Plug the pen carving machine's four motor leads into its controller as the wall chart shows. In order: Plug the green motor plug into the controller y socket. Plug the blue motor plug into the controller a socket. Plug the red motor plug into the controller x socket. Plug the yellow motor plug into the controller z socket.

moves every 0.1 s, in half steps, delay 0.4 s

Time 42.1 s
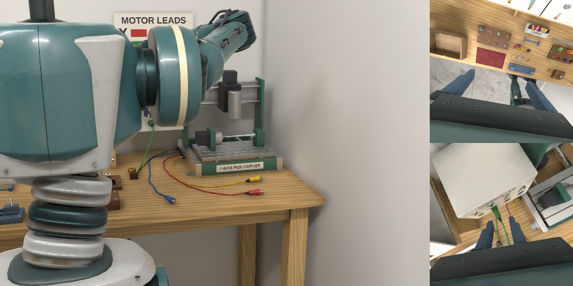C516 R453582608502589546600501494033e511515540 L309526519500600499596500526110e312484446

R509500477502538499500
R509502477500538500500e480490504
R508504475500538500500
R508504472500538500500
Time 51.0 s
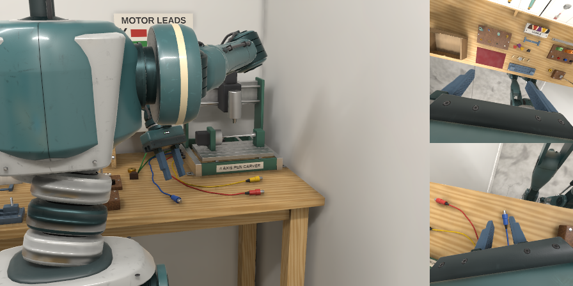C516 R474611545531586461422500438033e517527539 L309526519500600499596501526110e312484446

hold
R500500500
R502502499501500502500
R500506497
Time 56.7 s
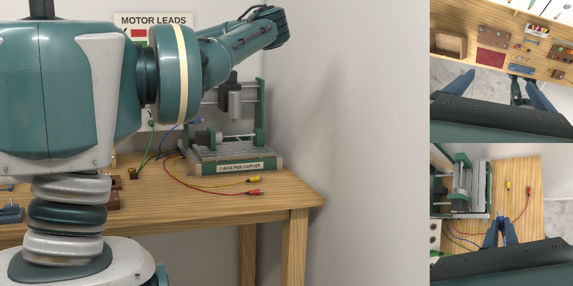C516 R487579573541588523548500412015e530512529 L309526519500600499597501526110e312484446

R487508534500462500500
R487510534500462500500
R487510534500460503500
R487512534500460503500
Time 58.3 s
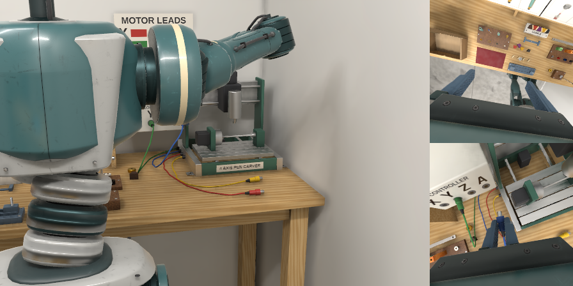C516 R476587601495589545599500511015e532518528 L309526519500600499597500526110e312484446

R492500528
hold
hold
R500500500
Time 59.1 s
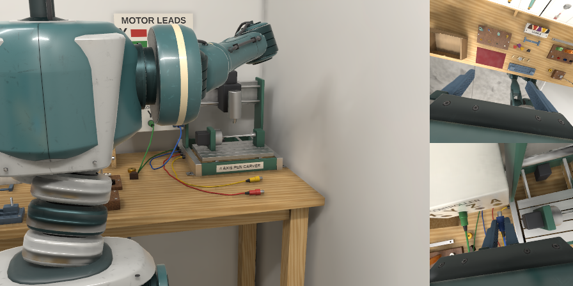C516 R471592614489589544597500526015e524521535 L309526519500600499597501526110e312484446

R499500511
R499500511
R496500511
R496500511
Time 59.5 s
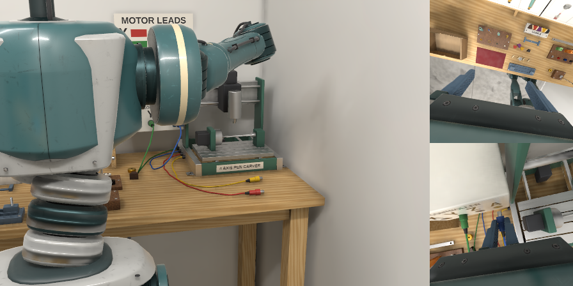C516 R471592616489589544597500526015e523522536 L309526519500600499597501526110e312484446

R498500510
R497498513
R497498515
R497498518
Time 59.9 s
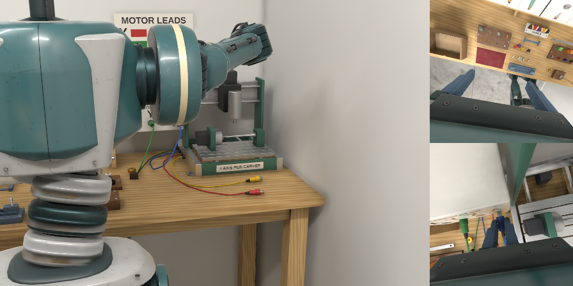C516 R470592618488589544597500526015e521522537 L309526519500600499597501526110e312484446

R497498518
R496500521
R495500525
R496498524
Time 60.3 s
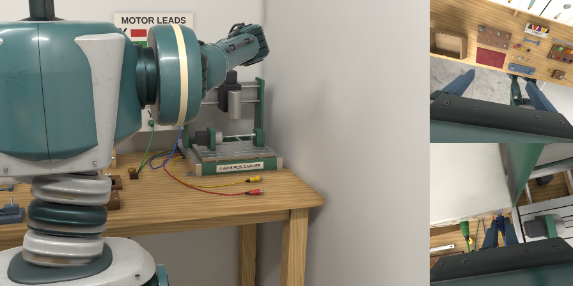C516 R470592620489590543597500526015e519523538 L309526519500600499597500526110e312484446

R494498528
R500504503500500500500
R501502502504500502500
hold
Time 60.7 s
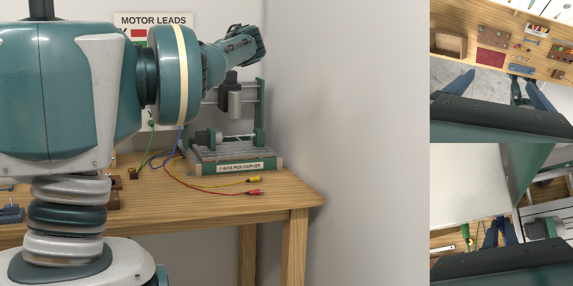C516 R470592621489590542597500526015e517523539 L309526519500600499597500526110e312484446

hold
hold
hold
R502498499503500500500
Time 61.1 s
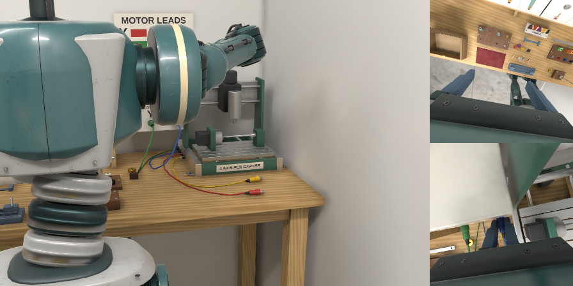C516 R470592621489590543597500526015e517523538 L309526519500600499596500526110e312484446

R502498496
hold
hold
R499498498500500500500
hold
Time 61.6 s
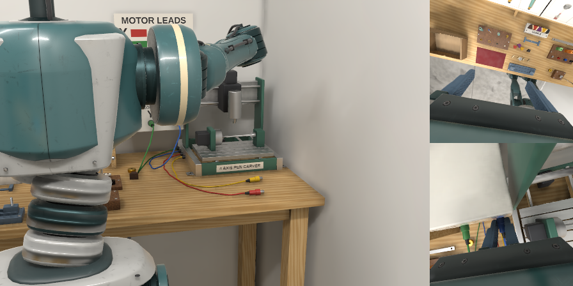C516 R470592621488589544597500526015e518523538 L309526520500600499596501526110e312484446

hold
hold
R500500500
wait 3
R500500500500500500518
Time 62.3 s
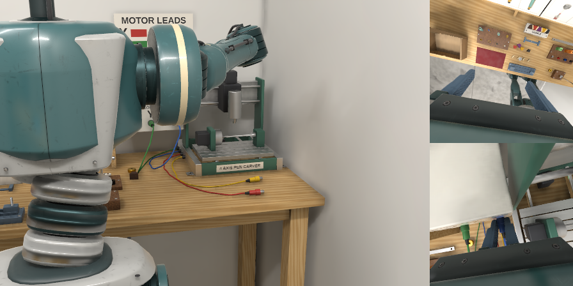C516 R470592621488589544597500526015e518523538 L309526520500600499597501526110e312484446

hold
hold
hold
hold
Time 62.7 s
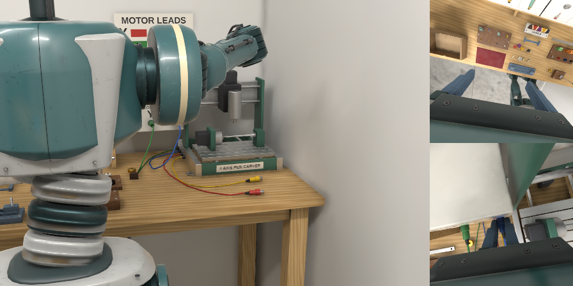C516 R470592621488589544597500526015e518523538 L309526519500600499597501526110e312484446

R504486489
R511466476
R520456468500508500500
R525462467500522500500
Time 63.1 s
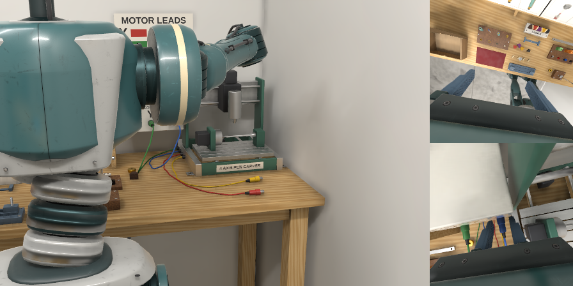C516 R470592622488589544597500526033e518523538 L309526519500600499597501526110e312484446

R526474468500532500500
R527482470500536500500
R531488469501538502500
R535492466501538502500
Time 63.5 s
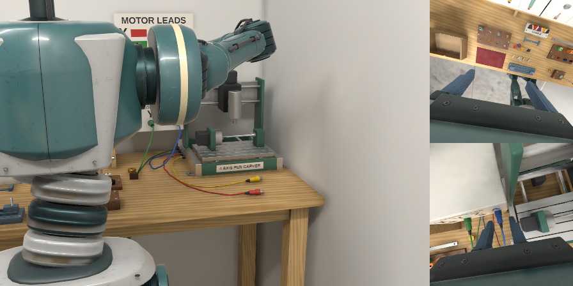C516 R473585616490589545598500522033e523520535 L309526519500600499597500526110e312484446

R539498463500538500500
R540502460500538500500
R540508457500538500500
R542510453500538500500
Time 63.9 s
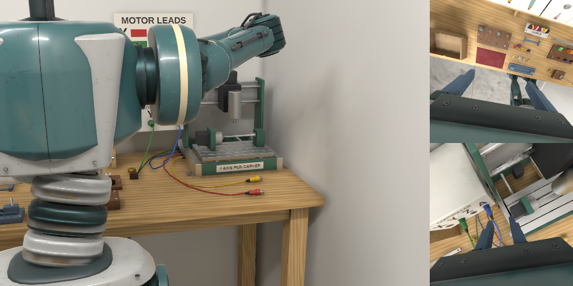C516 R479582610502588547600500495033e528517531 L309526519500600499596500526110e312484446

R542512450500538500500e520496481
R543516449500538500500
R545520445499538498500
R546524442500538497500
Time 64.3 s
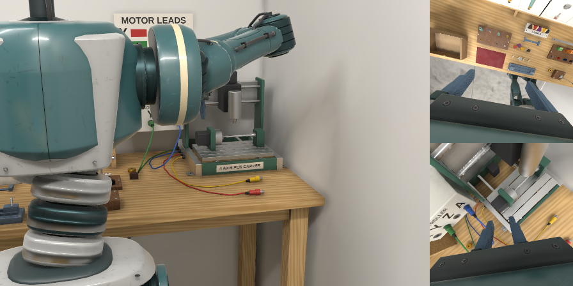C516 R487582601515588545594500467033e533516528 L309526519500600499596500526110e312484446

R544526440502538499500
R544530440500538500500e528528477
R544532440500538500500
R544534440500538500500
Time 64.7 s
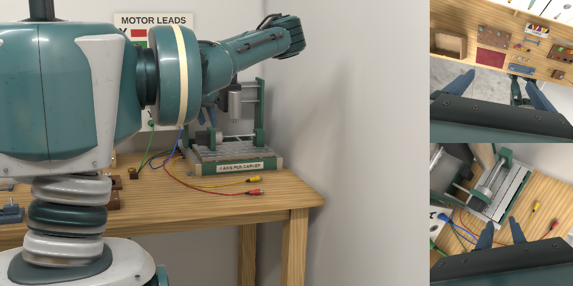C516 R497586589528588539581500442033e538517523 L309526519500600499597500526110e312484446

R541536440499538498500
R540536441499538498500
R540538444500538500500
R539542447500538500500
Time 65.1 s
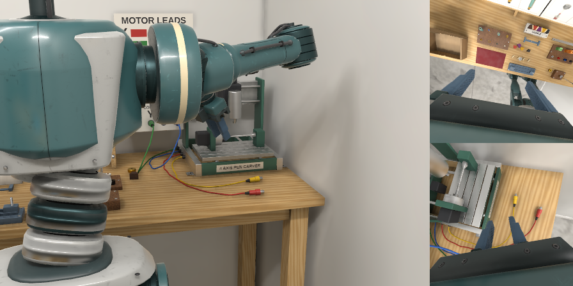C516 R506592576538587531562501421033e543522518 L309526519500600499596501526110e312483446

R534546454499538498500
R530548457499538498500e506524495
R528550464500532500500e502522493
R525552474500522500500
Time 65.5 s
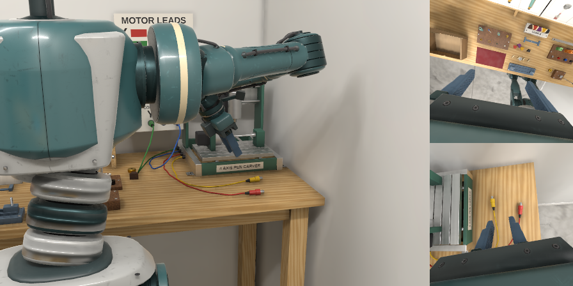C516 R515600564545587519537501407033e548526513 L309526519500600499596500526110e312484446

R520546486500512500500
R515542493
R509528498
hold
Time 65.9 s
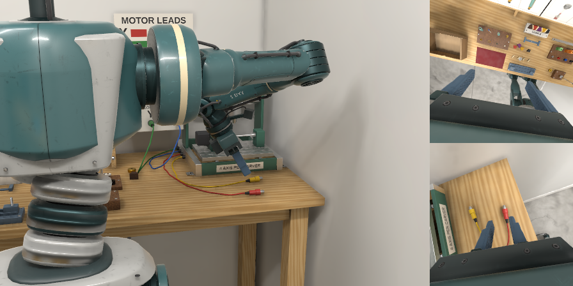C516 R522610556549587507513500401033e549530511 L309526519500600499597500526110e312484446

R500502500
hold
hold
R500502500
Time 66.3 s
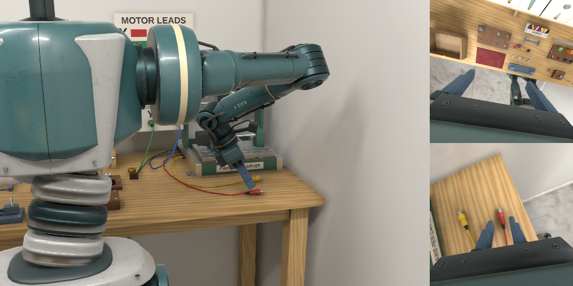C516 R525618554549587505509500400033e549532512 L309526519500600499597501526110e312484446

R502504499502498499500
R503508500500496497500
R503508500
R503508500500498500500
R506510501e502512493
R506510501
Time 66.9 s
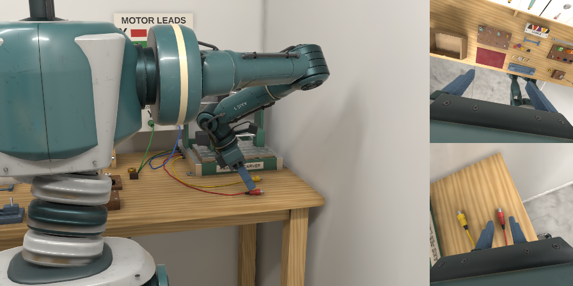C516 R525618554550587506510500401033e549532512 L309526519500600499597501526110e312484446

R506510501
R504510502
R506510501
R506510501
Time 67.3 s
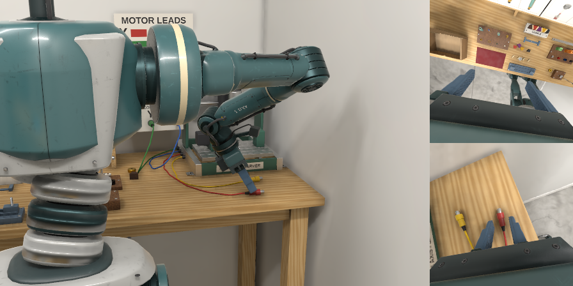C516 R526620554550586506512500401033e549533512 L309526519500600499597500526110e312484446

R507510499
R506510501
R506510501
R506510501
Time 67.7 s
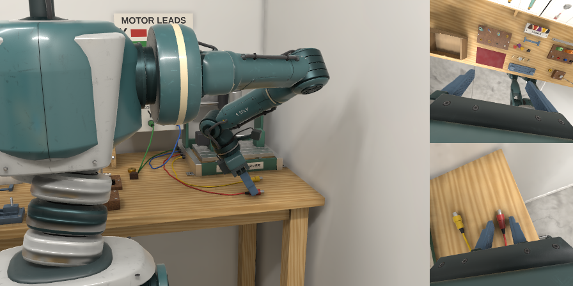C516 R527622554550586506512500401033e549534511 L309526519500600499596501526110e312484446

R500500500
hold
hold
hold
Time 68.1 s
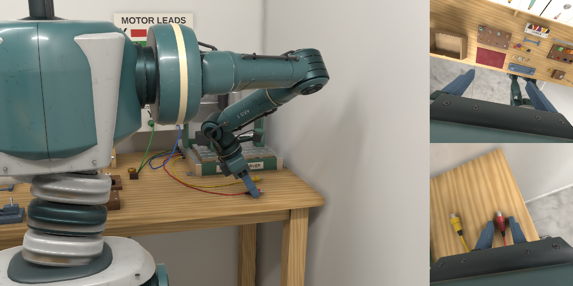C516 R528624554550586506512500401033e549535512 L308526519500600499596500526110e312484446

hold
hold
R500500500500500500467
hold
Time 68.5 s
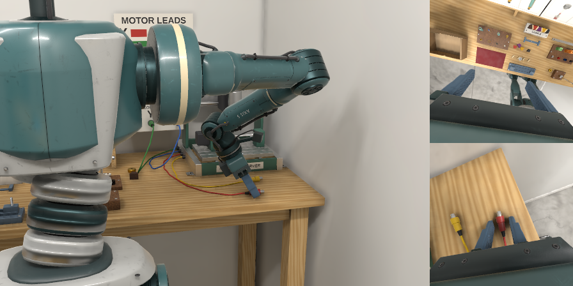C516 R528624554550586506512500401033e549535511 L309526519500600499597500526110e312484446

hold
hold
hold
hold
R498486501
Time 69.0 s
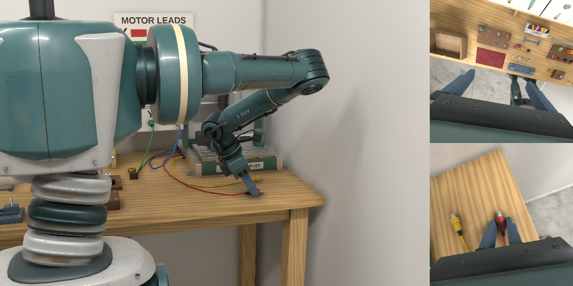C516 R528624554550586506512500401018e549535511 L309526519500600499597501526110e312484446

R495464504
R489444509500492500500
R481432518500478500500
R470432527500470500500
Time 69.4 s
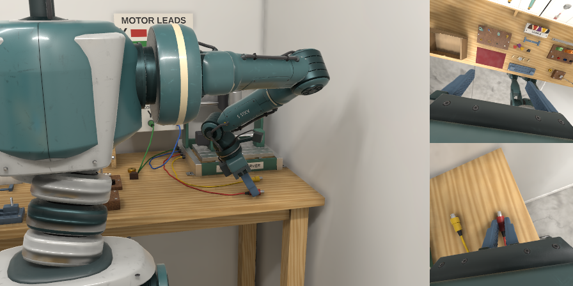C516 R528624554550586506512500401015e549535511 L309526519500600499596501526110e312484446

R461438535500466500500
R454448538498464501500
R446454542498462501500
R440460544500462500500
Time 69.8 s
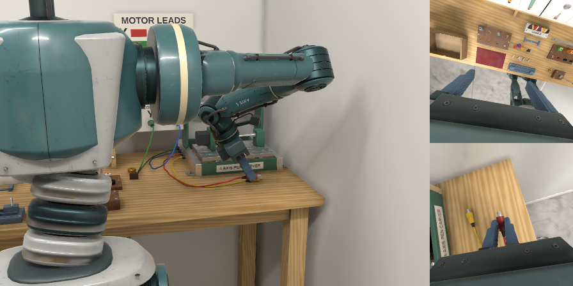C516 R524611557549587511522500402015e551533508 L309526519500600499597501526110e312484446

R434466546500462500500
R431472549498464501500e472484538
R428476548498464501500e465480542
R424478546501464502500
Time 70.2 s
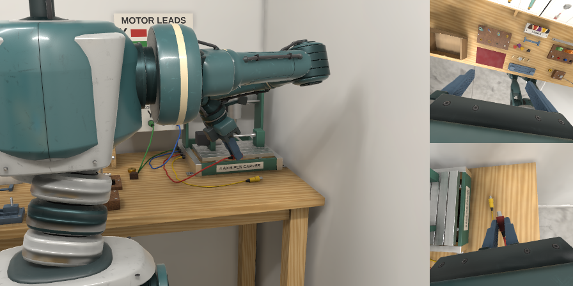C516 R514600566543587523547500412015e549530511 L309526519500600499596501526110e312484446

R422482543501462502500
R422486543498462501500
R422490541498464501500
R421492539500464500500
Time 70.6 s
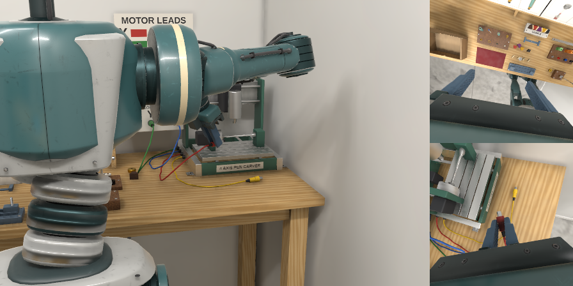C516 R499595576535588533570500428015e543527519 L309526519500600499596501526110e312484446

R422494538500462500500
R424496534498462501500
R427496531500464503500
R430498529501464502500
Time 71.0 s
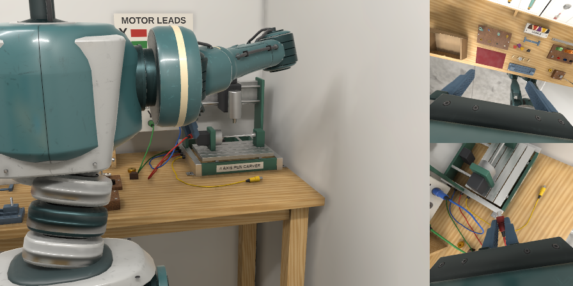C516 R482592585524588541586500450015e534525527 L309526519500600499597501526110e312484446

R433500526500462500500
R438500522500462500500
R442500521498464501500
R448502522498464501500
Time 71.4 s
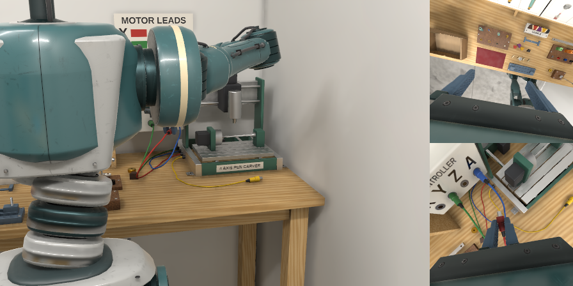C516 R466591592512588545597500475015e526524534 L309526519500600499597501526110e312484446

R454502522500462500500e476496512
R459502523500466500500
R465500526500476500500
R471502531500486500500
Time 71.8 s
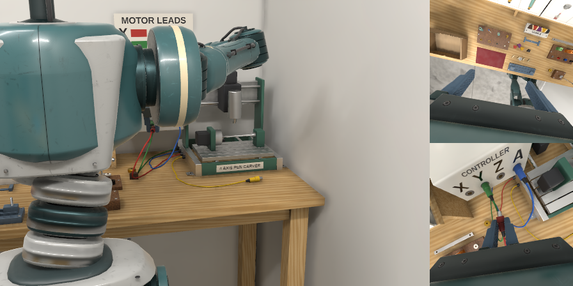C516 R453591597499589546600500503015e519525538 L309526519500600499597501526110e312484446

R481498536500492500500
R492498528
R497498513
hold
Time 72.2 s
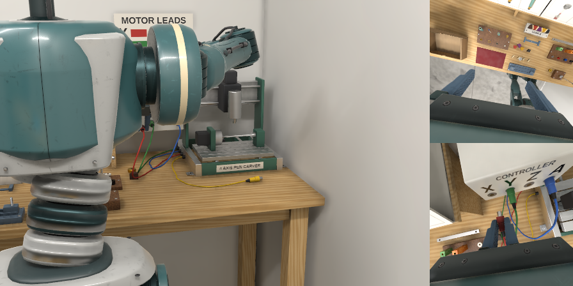C516 R444592602489589544597500524015e514525540 L309526519500600499596501526110e312484446

R500500500
hold
R500502503
R499502506500502500500
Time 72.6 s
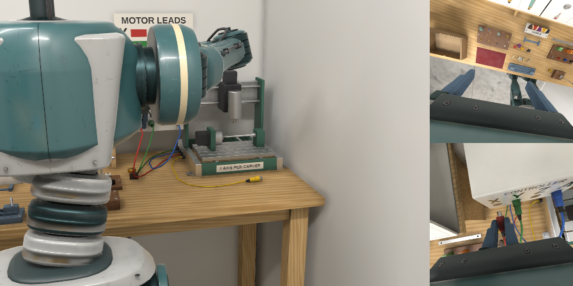C516 R443592607488589544596500526015e510526542 L309526519500600499596501526110e312484446

R496500508
R496500508
R498500510
R499500511
R496500511
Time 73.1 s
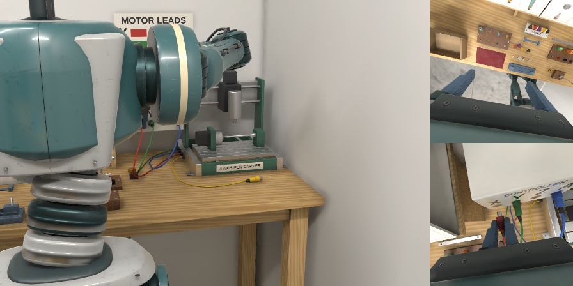C516 R442592608488589544597500526015e509526542 L309526519500600499597501526110e312484446

R496500511
R496500511
R497498513
R497498513
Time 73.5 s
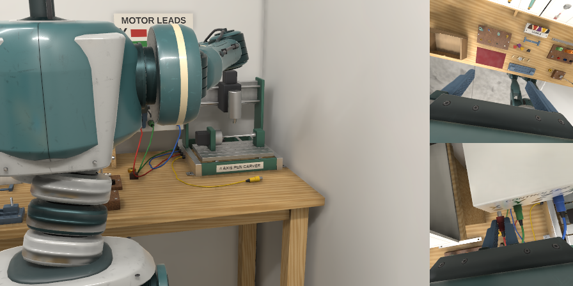C516 R442592610488589544597500526015e508526543 L309526519500600499597501526110e312484446

R497498515
R497498518
R495500519
R495500522
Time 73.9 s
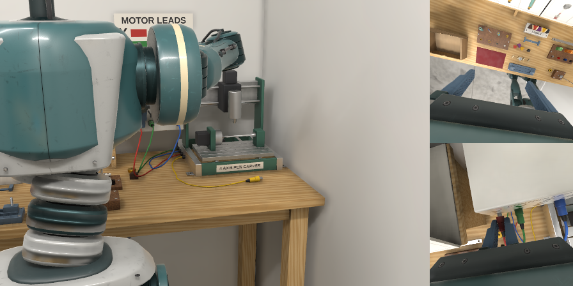C516 R441592612489589543597500526015e506527543 L309526519500600499597501526110e312484446

R493500524
R495498525
R500502503500500500500
R500502503503500500500
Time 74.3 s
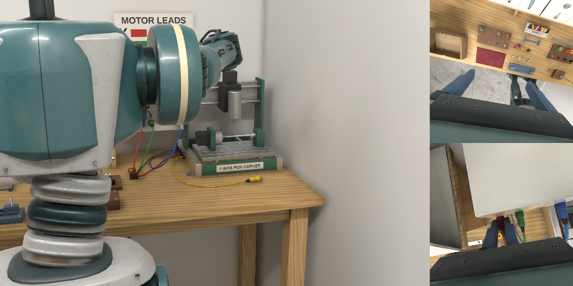C516 R441592613489590543597500526015e504527544 L309526519500600499597501526110e312484446

hold
hold
R498502504501500502500
hold
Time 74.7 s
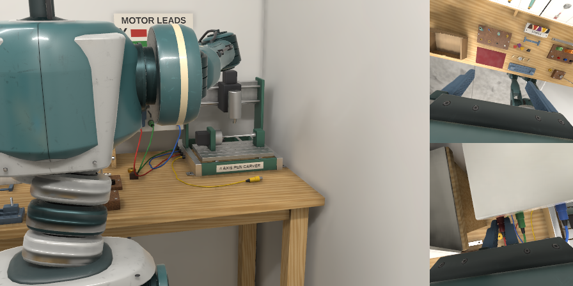C516 R441592614489590542597500525015e503527544 L309526519500600499596501526110e312484446

R500500503
R500500500503500500500
R500500497
R502500496501500502500
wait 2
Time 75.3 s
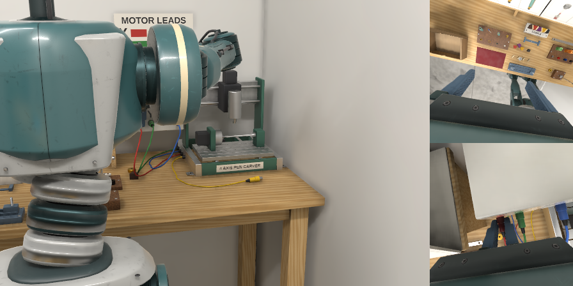C516 R441592614489590543597500525015e504527544 L309526519500600499596501526110e312484446

hold
R500500500500500500500
hold
hold
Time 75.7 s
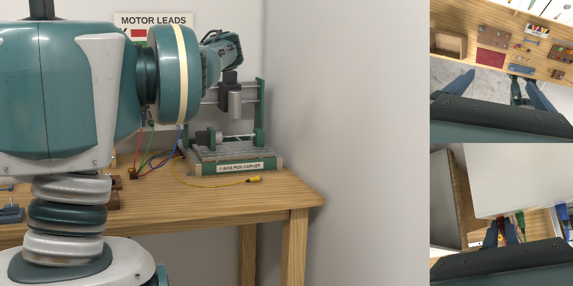C516 R441592614488589544597500526015e505527543 L309526520500600499596500526110e312484446

hold
R502500499500500500518
hold
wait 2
R500494497
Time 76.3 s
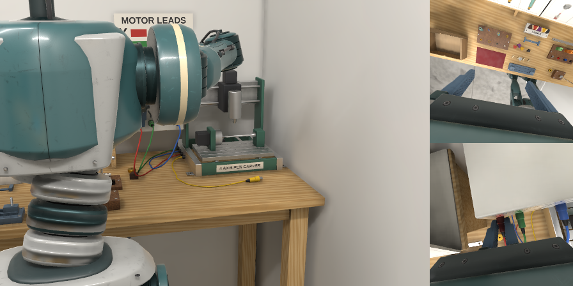C516 R441592614488589544597500526015e505527543 L309526519500600499597501526110e312484446

R509476482499500498500
R520458471499504498500
R536450462500516500500
R548452458501526502500
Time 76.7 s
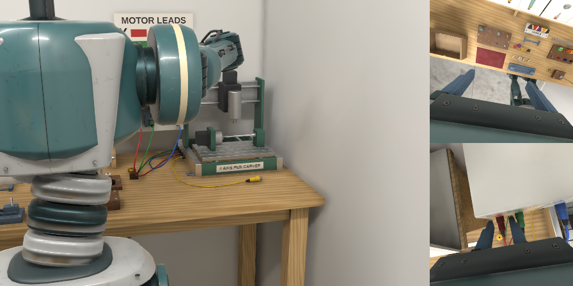C516 R441592613488589544597500526033e505527543 L309526519500600499597501526110e312484446

R558460457500534500500
R567470458500538500500
R574478460500540500500
R579486461500540500500
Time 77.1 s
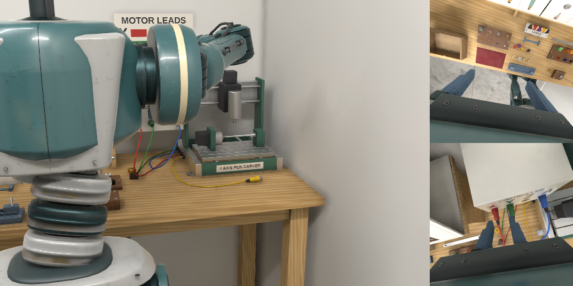C516 R446583607492589545598500518033e511523541 L309526519500600499597500526110e312484446

R584494460500540500500
R586502460500540500500
R589510463499540498500
R589516466500540497500
